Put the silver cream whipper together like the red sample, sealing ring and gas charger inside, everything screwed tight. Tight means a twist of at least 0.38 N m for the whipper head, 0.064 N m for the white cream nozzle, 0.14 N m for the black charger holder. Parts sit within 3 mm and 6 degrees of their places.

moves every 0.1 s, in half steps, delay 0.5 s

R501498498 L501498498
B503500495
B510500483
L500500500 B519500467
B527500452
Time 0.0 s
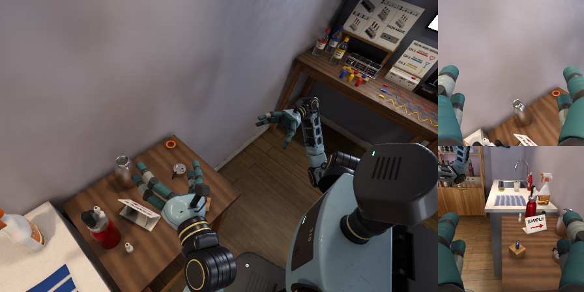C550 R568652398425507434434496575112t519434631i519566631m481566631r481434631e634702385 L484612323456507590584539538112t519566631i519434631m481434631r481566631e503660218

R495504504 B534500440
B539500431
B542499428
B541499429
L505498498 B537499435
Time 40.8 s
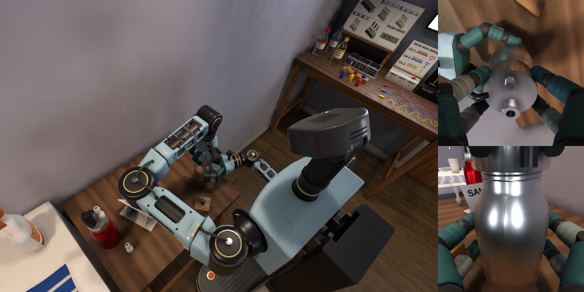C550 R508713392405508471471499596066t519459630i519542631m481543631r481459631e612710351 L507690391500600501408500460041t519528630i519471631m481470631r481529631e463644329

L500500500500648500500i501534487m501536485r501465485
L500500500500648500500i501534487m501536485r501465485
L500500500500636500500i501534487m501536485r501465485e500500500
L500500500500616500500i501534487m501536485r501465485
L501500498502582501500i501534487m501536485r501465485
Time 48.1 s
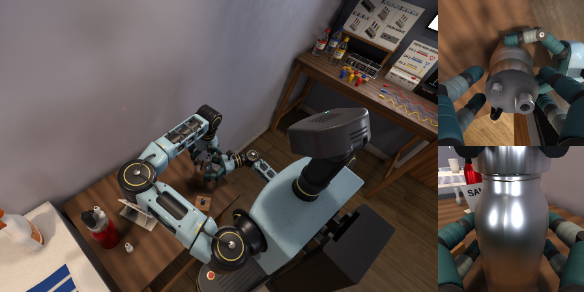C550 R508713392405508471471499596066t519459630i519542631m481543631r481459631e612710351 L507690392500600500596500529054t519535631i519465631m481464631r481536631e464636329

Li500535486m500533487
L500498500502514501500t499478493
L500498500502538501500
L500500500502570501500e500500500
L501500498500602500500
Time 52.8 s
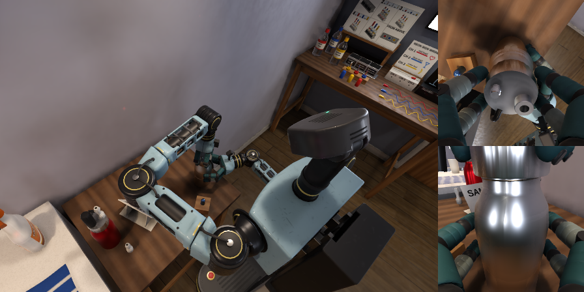C550 R508713392405508471471499596066t519459630i519542631m481542631r481459631e612711351 L507691392500600500526500597053t519535630i519466631m481465631r481535631e463642329

L503496499
L503486499
L503474499
L501462498500498500500e502478501
L501456498500494500500e504472502
L501458498500486500500
L501466498500472500500
L501478498500446500500
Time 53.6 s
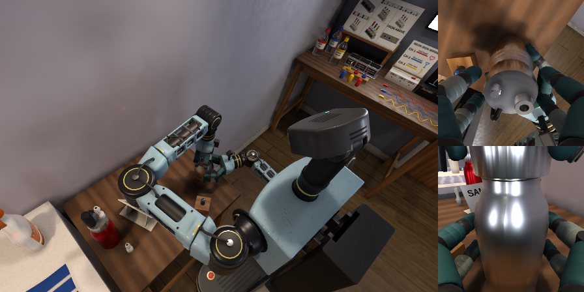C550 R508713392405508471471499596066t519459630i519542631m481542631r481459631e612711351 L507690392500600500526500597064t518540631i519460631m481459631r481540631e463641329

L502490501500420500500
L502496501500396500500
L502498501498380499500e502490501
L501498498498370499500
L501500498498364499500
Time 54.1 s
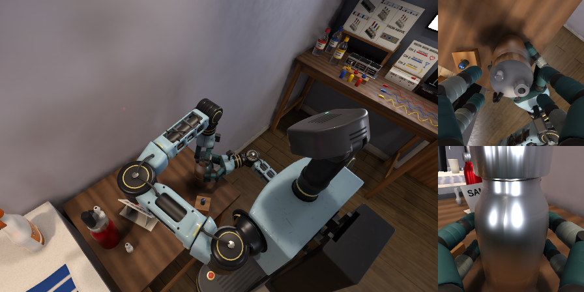C550 R508713392405508471471499596066t519459630i519542631m481543631r481459631e612711351 L507682392501600500519500598064t518540631i519460631m481459631r481540631e464637329

L501500498500364500500
L503500499499364502500
L502498501498364499500e502490501
L502498501498364499500
L500498500498364499500
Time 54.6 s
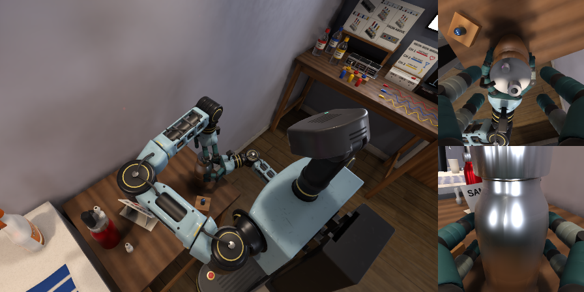C550 R508713392405508471471499596066t519459630i519542631m481542631r481459631e612711351 L507681392501600501451500587064t518540631i519460631m481459631r481540631e464635329

L501500498500364500500e501488498
L501500498500364500500
L501500498500364500500
L501498498498364499500e500486496
L501498498498364499500
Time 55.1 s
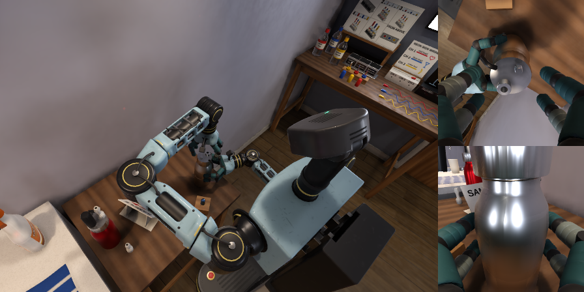C550 R508713392405508471471499596066t519459630i519542631m481542631r481459631e612711351 L507681392501600501400500509064t518540631i519460631m481459631r481540631e464634329

L503498499498362499500
L503498499500362500500
L503500499500364500500e503486499
L501500498500364500500
L500498500500364500500
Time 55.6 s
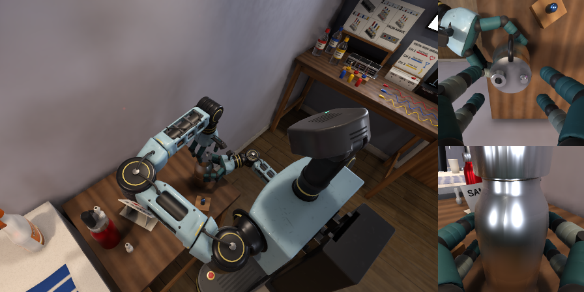C550 R508713392405508471471499596066t519459630i519542631m481542631r481459631e612711351 L507681392500600501436501423064t518540631i519460631m481459631r481540631e464632328

L500498500500364500500e502484496
L501500498500364500500
L503500499500364500500
L503498499500364500500e504482497
L501498498500366500500
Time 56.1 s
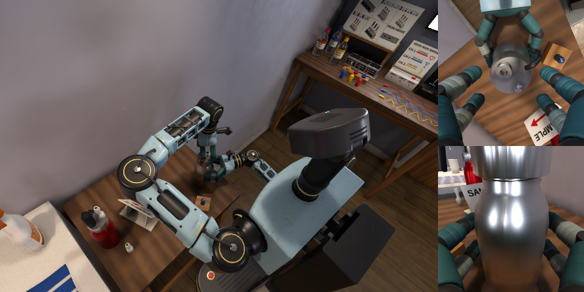C550 R508713392405508471471499596066t519459630i519542631m481542631r481459631e612711351 L507681392500600500527500404064t518540631i519460631m481459631r481540631e464629328

L501498498500374500500
L501500498500386500500
L502506501500412500500e503492499
L502516501500438500500
L503530499500462500500
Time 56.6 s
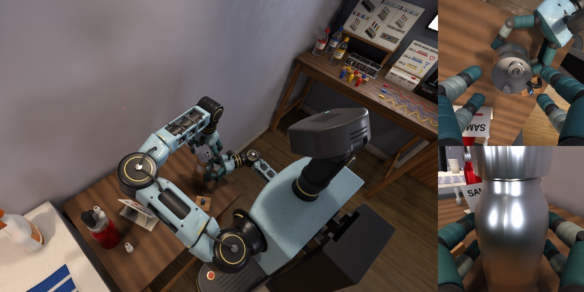C550 R508713392405508471471499596066t519459630i519542631m481543631r481459631e612710351 L507681392500600500591500459064t518540631i519460631m481459631r481540631e465626328

L501540498500480500500
L501544498
L500540500
L501528498
hold
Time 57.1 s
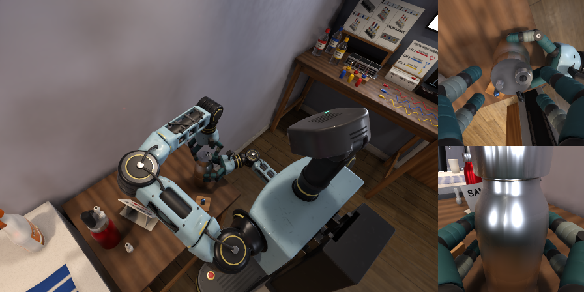C550 R508713392405508471471499596066t519459630i519542631m481543631r481459631e612710351 L507682392500600500591500541064t518540631i519460631m481459631r481540631e465623328

hold
hold
hold
Lt500488500i500512500m500512500r500488500
hold
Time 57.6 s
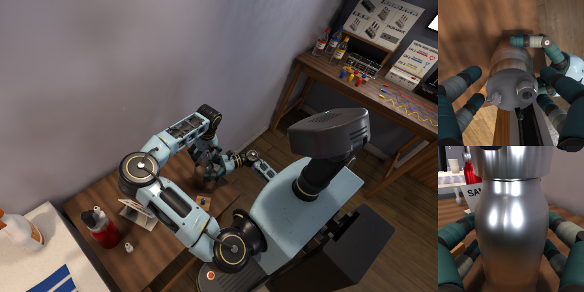C550 R508713392405508471471499596066t519459630i519542631m481542631r481459631e612711351 L507690392500600500587500548064t518540631i519460631m481459631r481540631e465627328

Lt500488500i500512500m500512500r500488500
Lt500498500i500503500m500503500r500496500
Lt500490497i500515496m500516496r500483496
Lt500480494i500529490m500530490r500470490
Lt500476492i500535487m500535487r500464486
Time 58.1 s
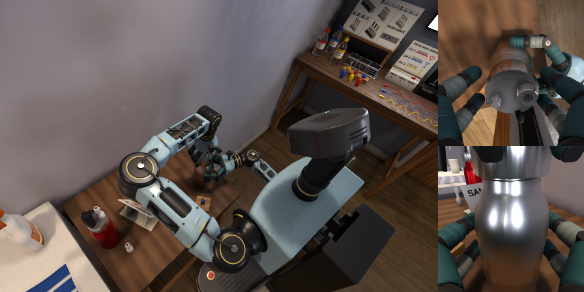C550 R508713392405508471471499596066t519459630i519542631m481542631r481459631e612711351 L507690392500600500588500548060t518538631i519461631m481461631r481538631e465627328

Li500533487
L501498498500512500500
L501498498500536500500e500500500
L502500501500570500500
L502500501501602498500
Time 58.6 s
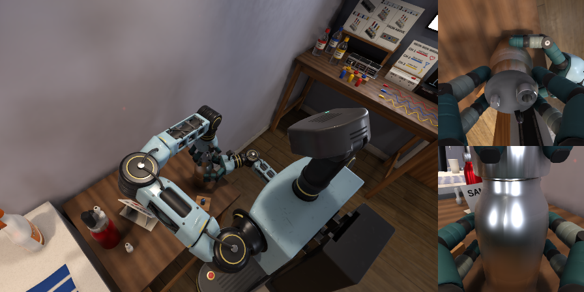C550 R508713392405508471471499596066t519459630i519542631m481542631r481459631e612711351 L507690392500600500588500548043t519530631i519471630m481470631r481530631e465627328

L503500499503622499500e497512501
L501500498503632499500
L501500498503636499500
L503500499501638498500e497514501
L503500499501640498500
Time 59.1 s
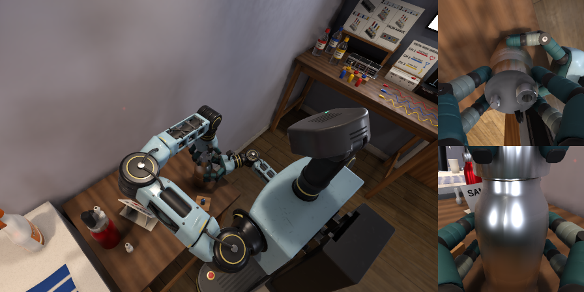C550 R508713392405508471471499596066t519459630i519542631m481542631r481459631e612711351 L507690392500600500594500533041t519529630i519472630m481471631r481530631e465627328

L501500498500640500500
L501500498500638500500e499510502
L501500498501638498500
L501500498501638498500
L501500498501638498500e499512502
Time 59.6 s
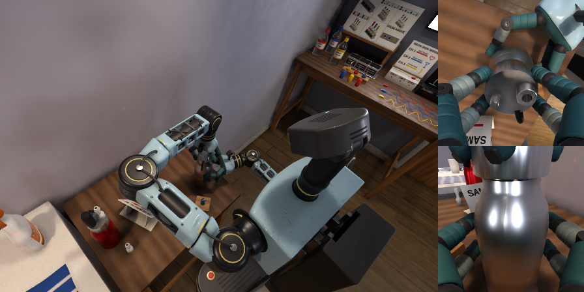C550 R508713392405508471471499596066t519459630i519542631m481542631r481459631e612711351 L507691392500600500584500446041t519529630i519471630m481471631r481530631e464630328

L501502498500638500500
L501502498500638500500
L501500498500638500500e501506503
L501500498501638498500
L501500498501638498500
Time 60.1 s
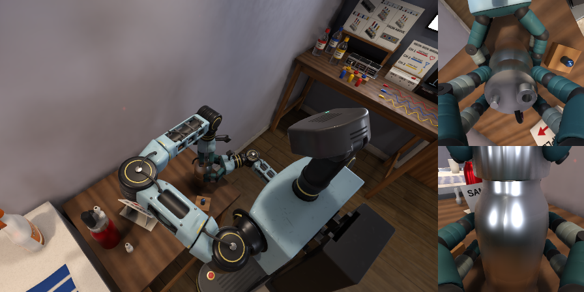C550 R508713392405508471471499596066t519459631i519542631m481542631r481459631e612711351 L508691392500600500502500400041t519529630i519471630m481471631r481530631e464632329

L501502498500638500500e501506503
L501502498500638500500
L501502498500638500500
L501500498500638500500
L500500500500638500500e498508499
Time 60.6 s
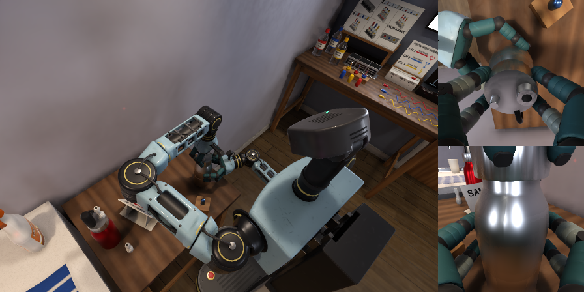C550 R508713392405508471471499596066t519459630i519542631m481542631r481459631e612711351 L508691392500600500424500435041t519529630i519471630m481471631r481530631e464634329

L500502500500640500500
L500502500500640500500
L501502498500634500500e500502500
L501500498500622500500
L501500498500604500500
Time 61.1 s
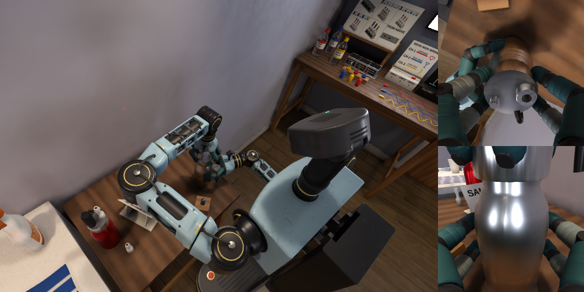C550 R508713392405508471471499596066t519459631i519542631m481542631r481459631e612710351 L507691391500600500406500535041t519529630i519471630m481470631r481530631e463636329

L500500500500586500500
L501500498500568500500
L501500498500552500500
L501500498500534500500
L501500498500520500500
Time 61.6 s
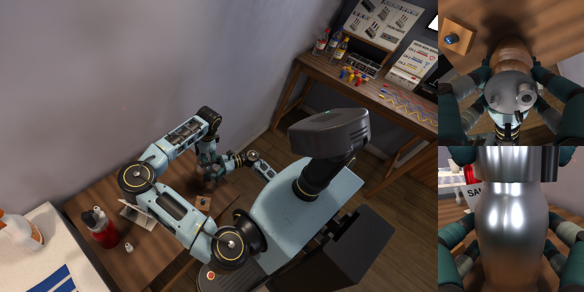C550 R508713392405508471471499596066t519459630i519542631m481542631r481459631e612711351 L507691392500600500475500597041t519529630i519471630m481471631r481530631e463637329

Ri501462490m501461490r501538491
hold
Lt499479493i501533487m501533487r501465486
hold
Lt499484496i501526492m501526492r501473491
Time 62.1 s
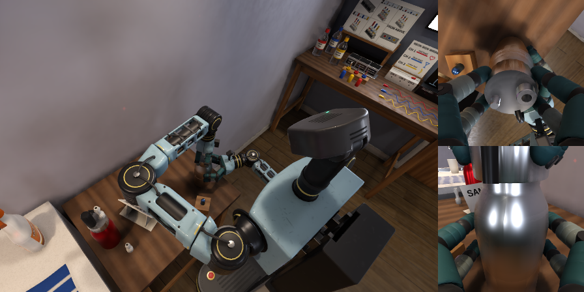C550 R508713392405508472471499596066t519459631i519542631m481542631r481458631e612711351 L507691392500600500522500598041t519529630i519471630m481471631r481530631e463638329

Lt500495499i500509498m500509498r500490498
Lt500501500i500499500m500499500r500501500
Lt500503500i500497500m500497500r500503500
L500500500t500505500i500495500m500495500r500504500
Lt499511500i500489500m500489500r500510500
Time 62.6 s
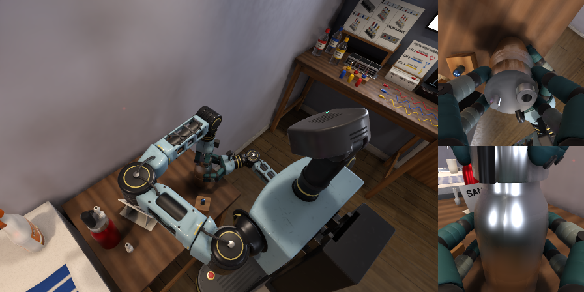C550 R508713392404508472472499596066t519459631i519542631m481542631r481458631e612710351 L507691392500600500524500597041t519529630i519471630m481471631r481530631e463638329

Lt499511500m500489500r500511500
Lt499506500i500493500m500493500r500507500
Lr500502500
hold
hold
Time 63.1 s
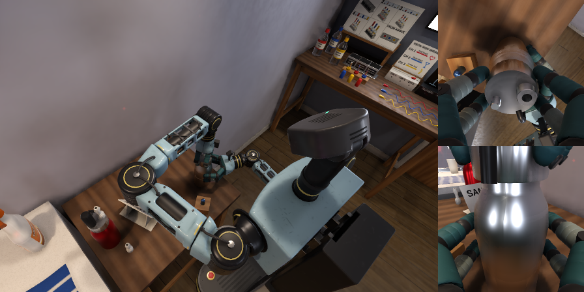C550 R508713392404508472472499596066t519459631i519542631m481542631r481458631e612711351 L507691392500600500525500597047t520531630i519469631m481468631r481533631e463638329

hold
L501496498t500500501
L501482498
L501462498
L497440494e499468493
L487426482499498502500
L465430455498492504500
L439448427496486507500
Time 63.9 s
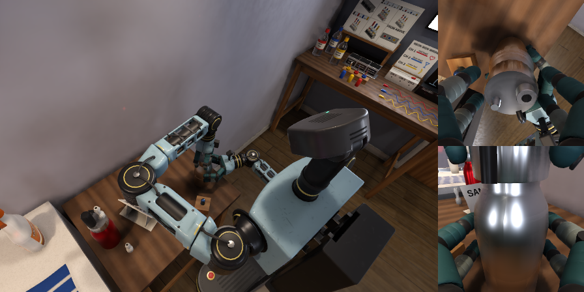C550 R508713392405508471471499596066t519459631i519542631m481542631r481458631e612711351 L507691392500600500526500597066t519541630i519459631m481459631r481542631e463638329

L413472403494478511500
L397494390494472512500e456498389
L392510387490466515500e461502380
L390522386491462518500
L392532387490458520500
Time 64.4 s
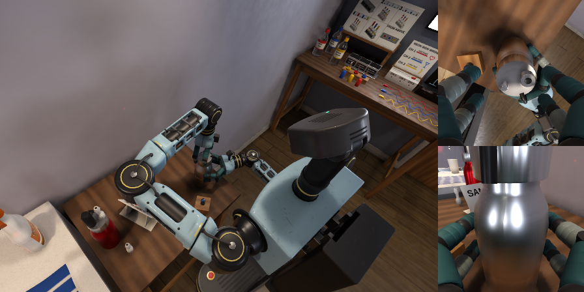C550 R508713392405508471471500596066t519459631i519542631m481542631r481458631e612711351 L505680389499600500525500597066t519541631i519459631m481459631r481542631e462633326

L394540386491456522500
L399550387491456522500
L403558387492456525500
L412566384493458526500
L419574383495458527500
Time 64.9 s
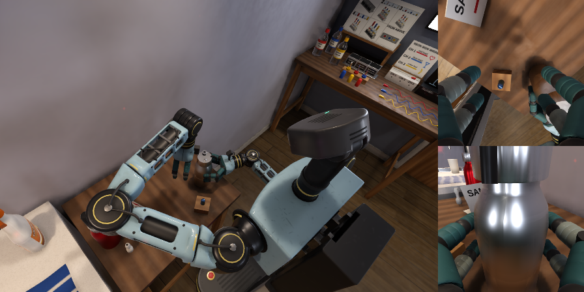C550 R508713392405508471471499596066t519459631i519542631m481542631r481458631e612711351 L487678371492600497508504600066t519541631i519459631m481459631r481542631e454632304

L429584382496462525500
L438592385497464523500
L454596393499470520500
L468596405500474518500
L481582427500482513500
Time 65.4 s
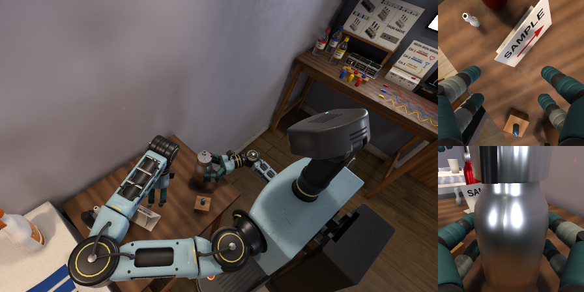C550 R508713392405508471471499596066t519459631i519542631m481542631r481458631e612711351 L465687348480597488477507597066t519541631i519459631m481459631r481542631e453639280

L493564449499488511500
L499538472
L502518488
hold
hold
